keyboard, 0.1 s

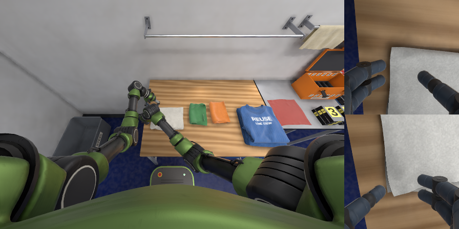R -155 792 382, 15 98 16, 99 -15 -1, 43, tips 0 -31 146, 12 30 147, -12 30 147. L -155 794 534, 9 100 0, 100 -9 -1, 43, tips 0 31 146, 12 -30 147, -12 -30 147. Base. Head 0 60. Camera 1681, 0 87 50, 100 0 0

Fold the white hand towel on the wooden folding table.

R> f3 x1 L> f3 x1
